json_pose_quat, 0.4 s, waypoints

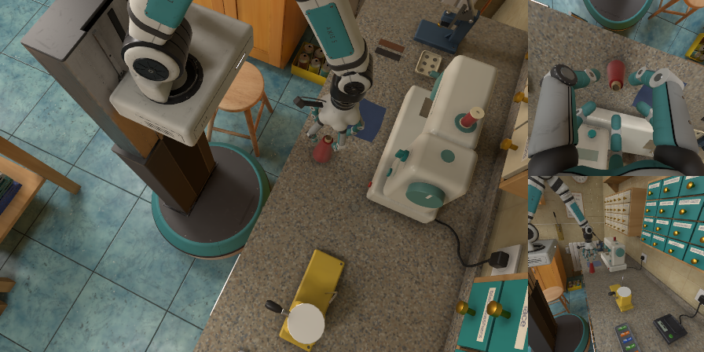R 433 127 171, 0 0 -100, 59 81 0, 75, tips 0 -50 147, 41 -13 146, 25 35 146, -25 35 146, -41 -13 146. Camera 452 -337 1013, -14 30 -94, 90 43 0
{"arm": {"position": [0.433, 0.127, 0.171], "rotation": [0.000, 0.309, 0.951, -0.002], "gripper": 0.075, "thumb": [0.000, -0.050, 0.147], "index": [0.041, -0.013, 0.146], "middle": [0.025, 0.035, 0.146], "ring": [-0.025, 0.035, 0.146], "little": [-0.041, -0.013, 0.146]}}

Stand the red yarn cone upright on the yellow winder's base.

{"arm": {"position": [0.431, 0.128, 0.153], "rotation": [0.000, 0.313, 0.950, -0.002], "gripper": 0.079, "thumb": [0.000, -0.048, 0.147], "index": [0.045, -0.015, 0.147], "middle": [0.027, 0.039, 0.147], "ring": [-0.028, 0.039, 0.147], "little": [-0.045, -0.015, 0.147]}}
